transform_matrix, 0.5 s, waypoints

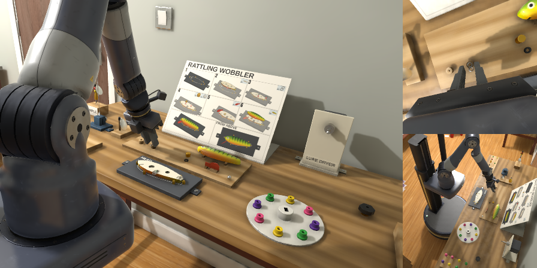R 457 185 38, 41 5 -91, 11 -99 0, 24. Base. Camera -111 -426 421, 75 54 -38, 61 -79 9
matrix: 0.903 0.112 0.414 0.457 0.102 -0.994 0.046 0.185 0.417 0.001 -0.909 0.038; gripper: 0.024
base: 0.000 0.000 0.000

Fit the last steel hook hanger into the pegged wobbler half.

matrix: 0.903 0.112 0.414 0.456 0.102 -0.994 0.045 0.185 0.416 0.002 -0.909 0.033; gripper: 0.017
